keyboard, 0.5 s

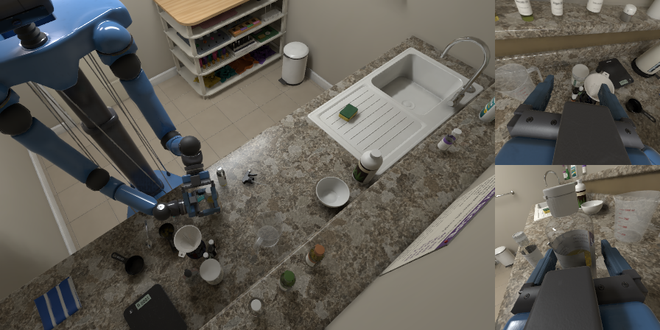R -190 1101 492, 94 15 30, 30 0 -95, 88. L -202 921 386, 19 50 -84, -98 0 -21, 88. Base. Camera 1215, -4 86 52, 100 4 0

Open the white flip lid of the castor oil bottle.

R> w1 x12
